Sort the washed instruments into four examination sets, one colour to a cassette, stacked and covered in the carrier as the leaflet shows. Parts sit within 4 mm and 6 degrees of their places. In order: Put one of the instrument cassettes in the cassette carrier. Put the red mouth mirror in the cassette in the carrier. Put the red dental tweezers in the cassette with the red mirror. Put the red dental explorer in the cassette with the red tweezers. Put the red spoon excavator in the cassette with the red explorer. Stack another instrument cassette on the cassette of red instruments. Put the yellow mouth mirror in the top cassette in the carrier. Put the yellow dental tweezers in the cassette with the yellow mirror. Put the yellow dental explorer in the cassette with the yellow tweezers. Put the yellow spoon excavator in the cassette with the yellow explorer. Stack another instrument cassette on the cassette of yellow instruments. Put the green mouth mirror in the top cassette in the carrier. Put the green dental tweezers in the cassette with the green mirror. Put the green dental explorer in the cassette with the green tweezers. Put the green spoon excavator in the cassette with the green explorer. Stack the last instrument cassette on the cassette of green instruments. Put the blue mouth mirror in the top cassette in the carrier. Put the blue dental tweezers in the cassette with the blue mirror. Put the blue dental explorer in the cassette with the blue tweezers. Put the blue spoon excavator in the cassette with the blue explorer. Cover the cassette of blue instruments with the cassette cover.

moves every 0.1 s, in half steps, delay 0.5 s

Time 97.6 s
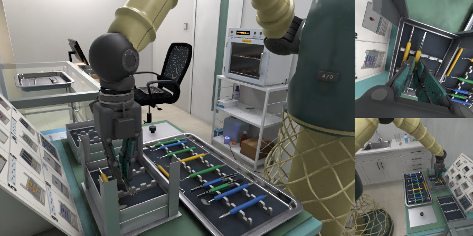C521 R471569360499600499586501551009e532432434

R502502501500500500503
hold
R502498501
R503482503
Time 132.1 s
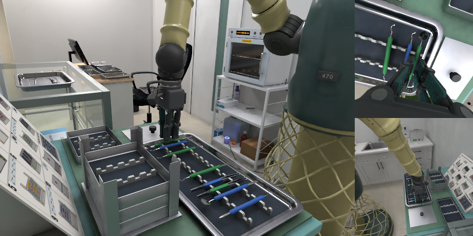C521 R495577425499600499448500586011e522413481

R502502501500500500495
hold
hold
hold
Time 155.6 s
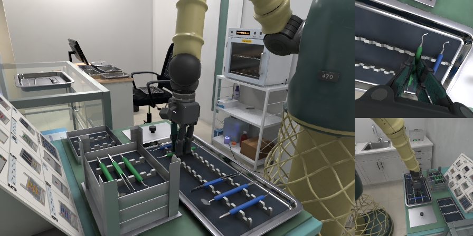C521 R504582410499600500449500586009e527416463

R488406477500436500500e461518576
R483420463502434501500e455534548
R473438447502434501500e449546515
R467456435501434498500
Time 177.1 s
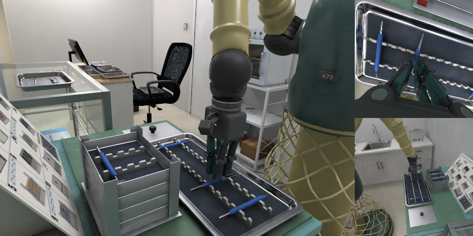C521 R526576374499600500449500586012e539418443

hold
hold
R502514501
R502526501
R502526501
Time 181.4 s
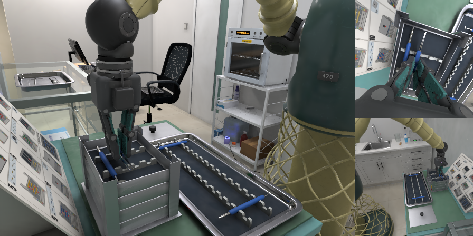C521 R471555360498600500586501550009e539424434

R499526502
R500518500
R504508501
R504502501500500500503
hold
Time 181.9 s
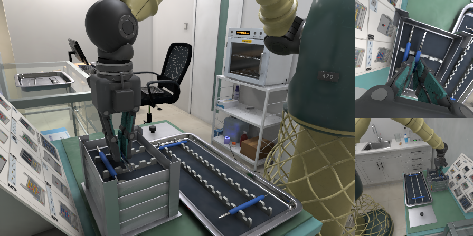C521 R471557360499600500586501551009e538425435

R501500503
R501484503
R507466504498498499500
R530458512500486500500
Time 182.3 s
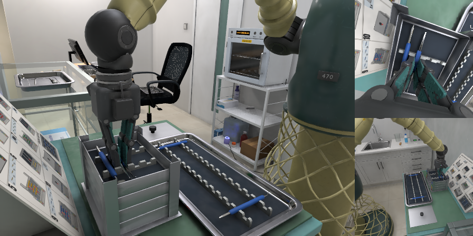C521 R471560360499600500586500551009e537427434

R558458523500470500500e505476523
R591474531500452500500e507468530
R614490532500440500500e510470526
R625498517500436500500e515480511
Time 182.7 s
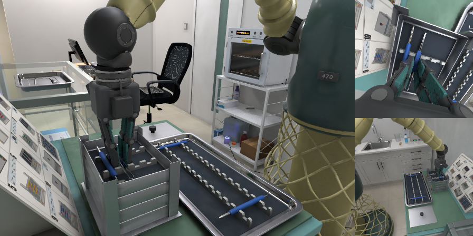C521 R471558359500600500586500551012e537427434

R628500495500438500500e516490497
R628500476502440501500e514502482
R625504465503440499500
R618516460501438498500
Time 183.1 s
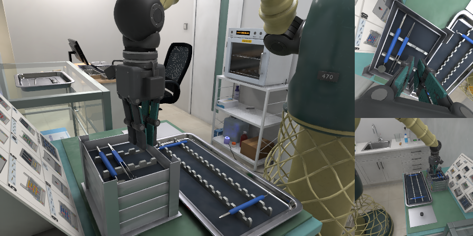C521 R486551365500600500569501573012e542416441

R607532463501436498500
R587554471501434498500
R566570477500436500500
R542580486498442499500e452574453
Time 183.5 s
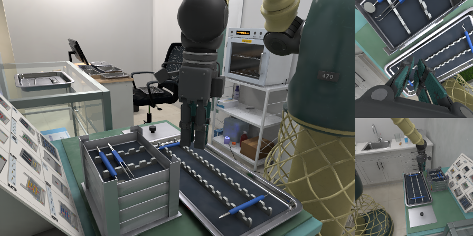C521 R513551362498600500528501596012e550408445

R525582493498450499500e444578459
R511562499498466499500
R506538502500482500500
R504520501
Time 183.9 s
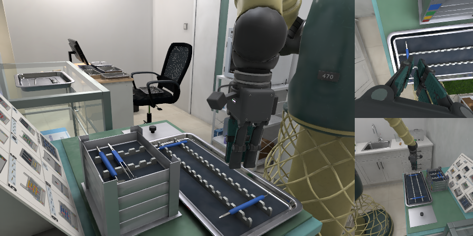C521 R534560355499600501480499598012e553411438

R502510501500498500500
hold
hold
hold
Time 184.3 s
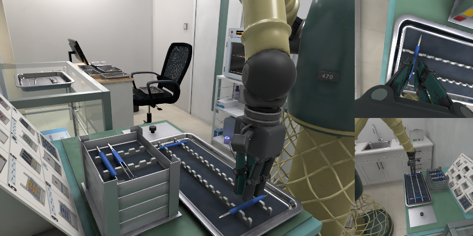C521 R538575353499600500450499587012e547421431

hold
hold
hold
R501502503
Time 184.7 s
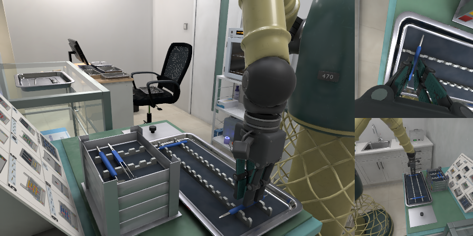C521 R538577353499600500448499586012e546423429

hold
hold
hold
R504512501498500499500
R504524501
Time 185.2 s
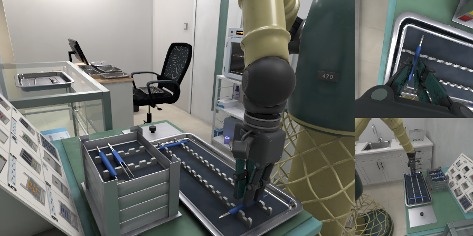C521 R538577353499600500448499586012e546423429

R503526503498502499500
R502518501
R501508503
R501502503499500502494
hold
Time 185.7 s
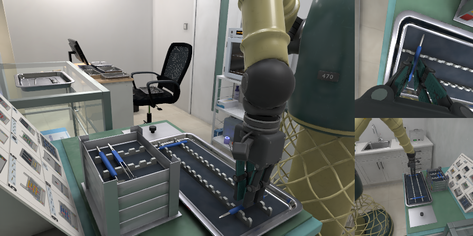C521 R538579353499600500448500586012e546424429

hold
hold
R501498503
R502486501
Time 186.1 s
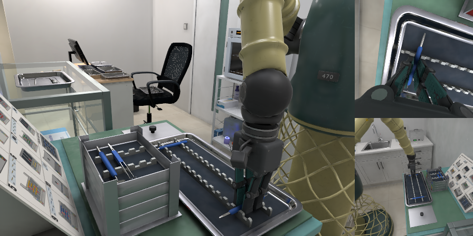C521 R538582353499600499449500586012e546426427

R502470501500502500500
R501448503500512500500
R499432502500526500500e496480524
R493416502500542500500
R484408505501552498500
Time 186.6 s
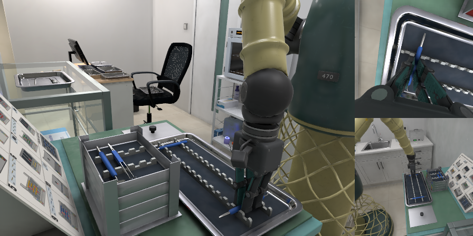C521 R538582353499600499449500586009e547426427

R467414506500558500500
R451428509500560500500
R433448512500560500500
R417462515500560500500e477512501
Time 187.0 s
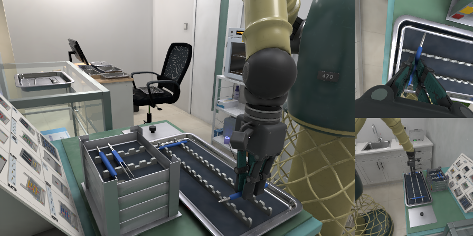C521 R538571353499600499458500591009e549419432

R402480517500560500500
R389492519500560500500
R384500519500560500500
R384500519500560500500
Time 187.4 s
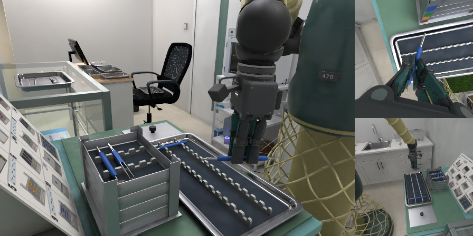C521 R531553354499600499499501600009e556408439

R382500521500558500500e449554477
R386504520499556502500e447558475
R413522516499544502500e455560469
R446536510499528502500e460560466
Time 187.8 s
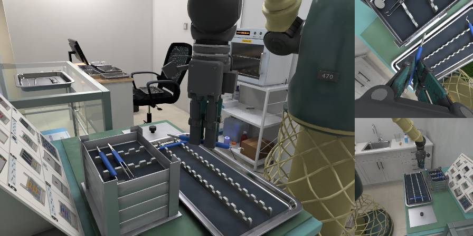C521 R510547358499600499544501590009e553408442

R477534505501514503500e470552469
R495526503e479542474
R501516503499500502500
R503510503
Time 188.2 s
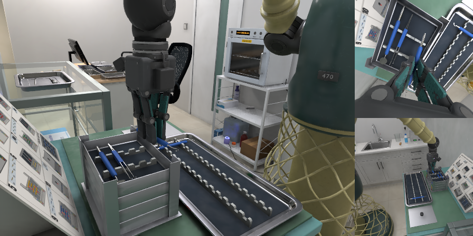C521 R484547362500600500578500562009e545414440

hold
hold
hold
hold
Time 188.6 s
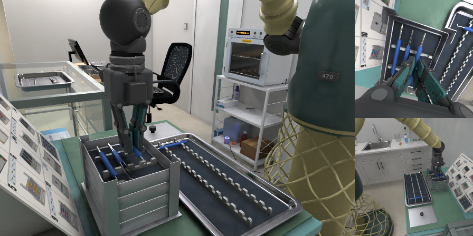C521 R476554363499600500586501551009e541420437

hold
hold
hold
R502514501
R503526499
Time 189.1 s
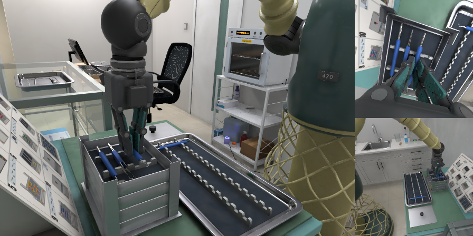C521 R477555363499600500586501551009e541420437

R501526498
R500518500498500499500
hold
R503502503500500500503
hold
R502498501
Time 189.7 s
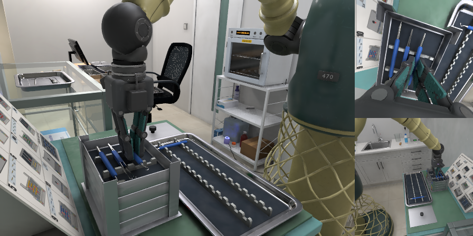C521 R477558363499600500586501551009e541422436

R501484503
R504468506500496500500
R521460519500486500500
R538458538500472500500
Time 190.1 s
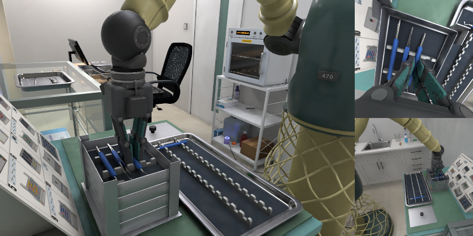C521 R476560363499600499586501551009e540423435

R554472566500456500500
R562490589500442500500e478470567
R557500604500436500500e468474580
R543500615500436500500e462480586
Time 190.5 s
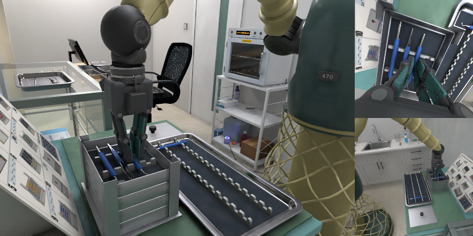C521 R477557363499600500586501552012e541421436

R533502620501436498500
R526508620503434499500
R522522608502434501500
R519536592502436501500
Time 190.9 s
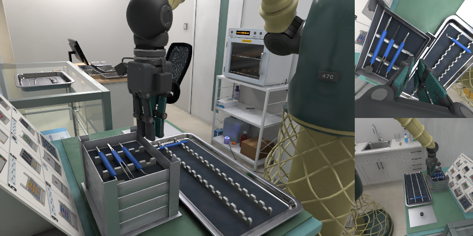C521 R487551376499600499565501576012e543410450

R514554574502436501500e435542540
R509570556502438501500
R507578538500444500500
R506576521500452500500
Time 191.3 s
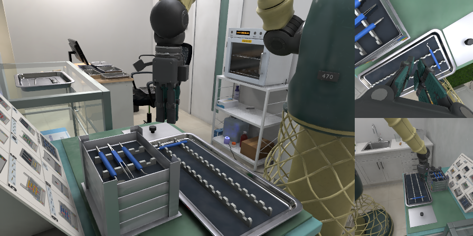C521 R495552401499600499522501598012e538402472

R505556510502466501500
R505536504502482501500
R504518501
R502510501500498500500
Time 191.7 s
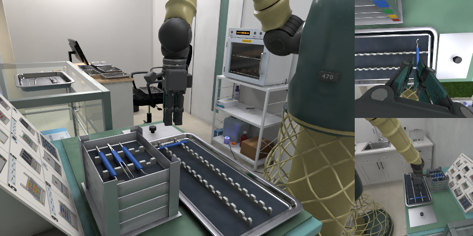C521 R498563417499600499474501596012e529406484

hold
hold
hold
hold
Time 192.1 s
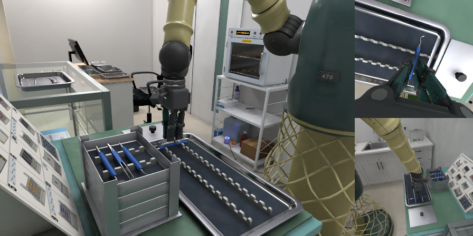C521 R498576420499600500449500586012e522413480

hold
hold
hold
R503514503499500502500
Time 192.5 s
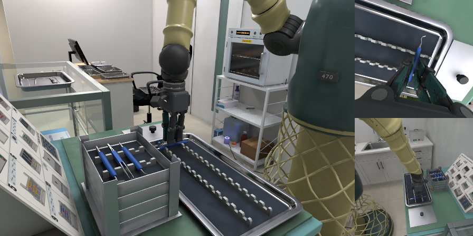C521 R498577420500600500448500586012e521414480

R503526505
R503526503497500501500
R502518501
hold
R501504503500500500494
hold
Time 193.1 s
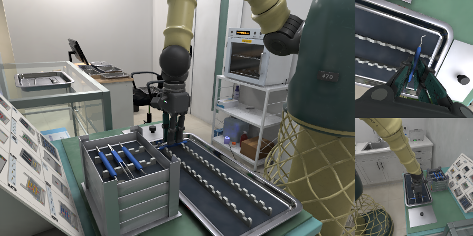C521 R498579420499600500449500586012e521414478

hold
R502500501
R502498501
R502486501e486512506
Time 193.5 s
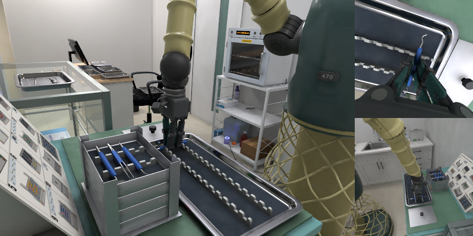C521 R498582420499600499449501586012e521416475

R504470501500502500500e491504516
R503452503500514500500e501490521
R502434501500528500500e513480523
R501418492502542501500e525472519
R497412482502552501500e533468509
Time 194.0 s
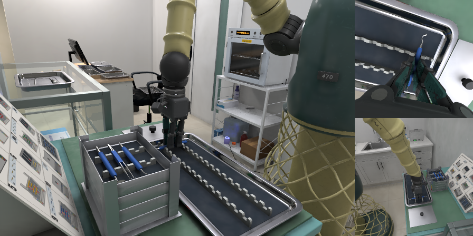C521 R498582420499600499449501586009e520416476

R493418470500558500500
R488430458500560500500
R482446444500560500500
R480460431500560500500
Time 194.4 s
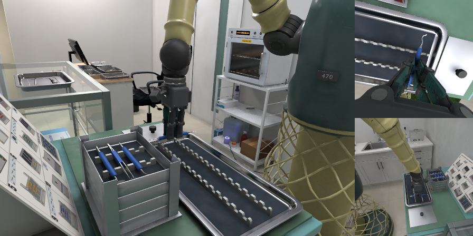C521 R498572421499600499458501591009e525410482

R476476417501560498500e503528413
R474488405498560499500e496540402
R470498398498560499500e496550389
R469502393500560500500e500558384
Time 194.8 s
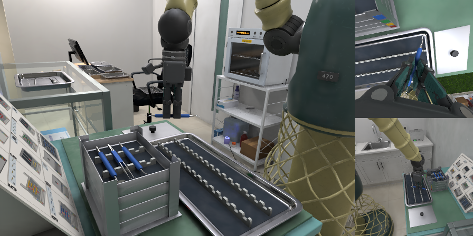C521 R496554414498600499500501600009e536401482

R469502393500560500500e500566384
R470504398497556501500e499568392
R478520424497542501500e491568411
R487536456499528502500e482564433
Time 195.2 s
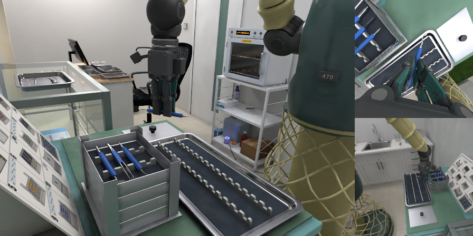C521 R491547396499600500544500590009e542401467

R493536483e476554457
R499526497
R501516503497500501500
R501508503
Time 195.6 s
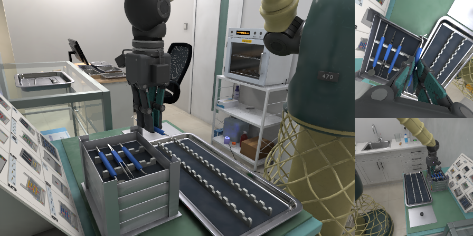C521 R484547373500600500579500561009e546410446

R501504503
hold
hold
hold
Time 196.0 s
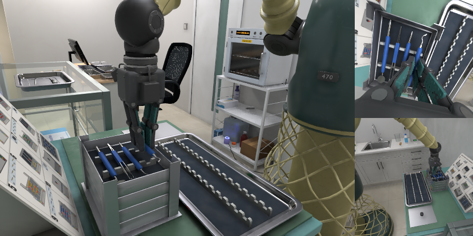C521 R482554366499600501586500551009e545417438

hold
hold
hold
R499512502
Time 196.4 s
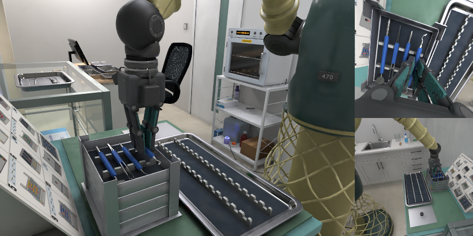C521 R482556366499600500586501551009e545417438

R499524502
R500526500501500498500
R502518501
R501508503
R503502503499500502503
hold
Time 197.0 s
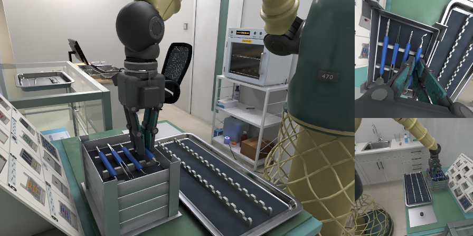C521 R482557366499600500586501551009e544418438

R502498501
R499484502
R500468506
R502448528
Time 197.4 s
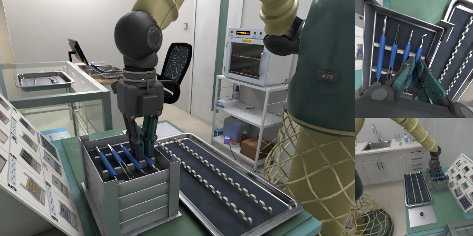C521 R481560366500600500586500551009e543420436

R504442554500500500530
R503460589
R500486616e472478560
R497500627e466482567
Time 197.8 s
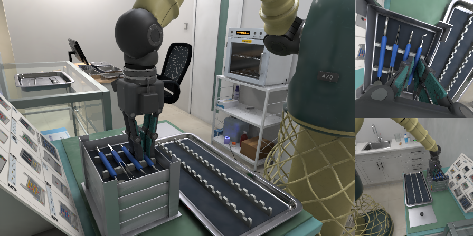C521 R481558366499600500586501551012e543419437

R496502629e471486562
R501500628e477488560
R503498627e477488560
R501498628e477490558
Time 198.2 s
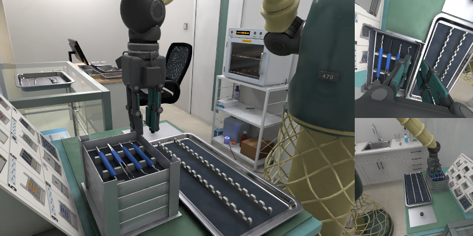C521 R482549381499600500586501551038e546410446

R499502628e479494558
R499512628e474502555
R500526624e466510546
R499552607500498500500e452528526
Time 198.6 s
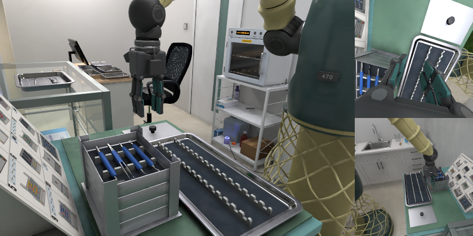C521 R481549408499600499586501551042e544401464

R499580588e436546502
R500592559e430558475
R500588532e433562461
R503564511e448554460
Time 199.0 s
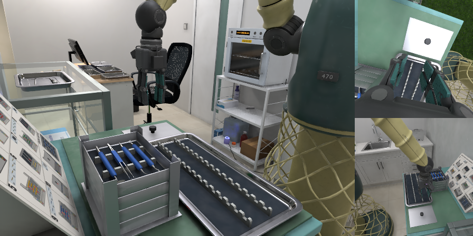C521 R481550436499600499586501551042e542396482

R503536503e464540467
R504518501e475528473
R504510501e481522479
Re485518482
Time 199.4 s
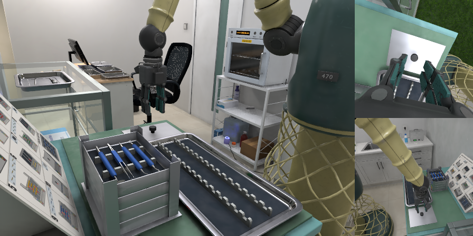C521 R480567452500600499586501552042e533402488

hold
hold
hold
hold
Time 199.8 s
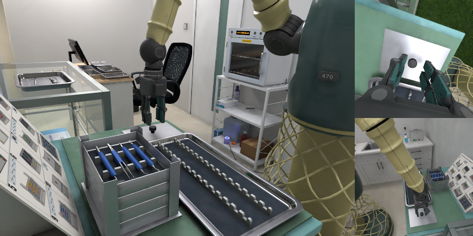C521 R480575453500600499586501552042e527408484

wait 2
R498510499502500501500
R494522498
R497532497
R500532500
R501524503
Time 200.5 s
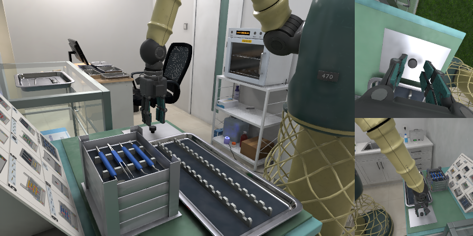C521 R480575453499600499586501552042e526408484

R501514503
hold
R502502501500500500474
hold
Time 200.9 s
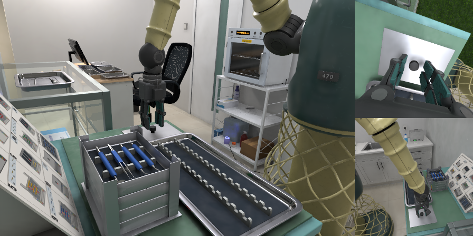C521 R479579452499600500586500552042e524411481

hold
hold
hold
hold
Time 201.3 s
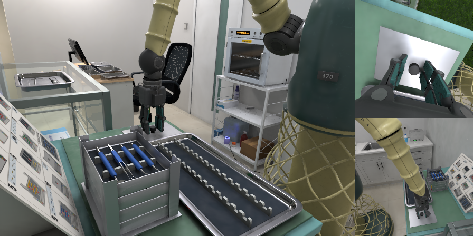C521 R479583452499600500586500552042e522413479

R501498503500500500493
R501484503
R502466501
R504450501500498500500
R504434501500492500500e520476521
R501416496500478500500e528468536
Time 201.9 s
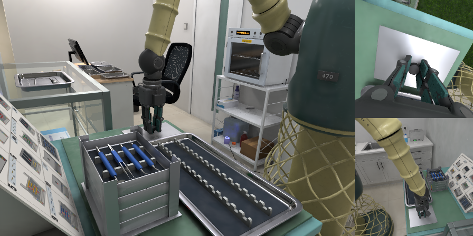C521 R479583452500600500586500552023e522413479

R499398489500464500500e533464546
R498392466500450500500e528470543
R498398441500440500500e513484532
R493422410500438500500e491506501
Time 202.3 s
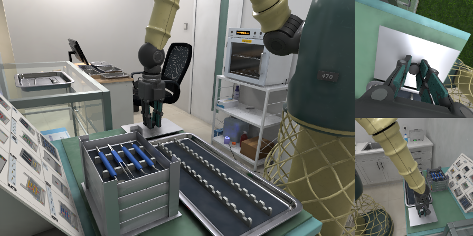C521 R479577453500600500585500552023e526409482

R492452388500440500500e467528472
R492478375500446500500e451544449
R491494371500450500500e444554433
R492500369497450501500
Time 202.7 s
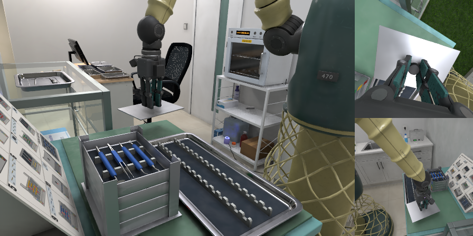C521 R479556449499600500569500572023e536398495

R494502370497452501500
R494502370497452501500
R494500370498452499500
R493500372498452499500e449582418
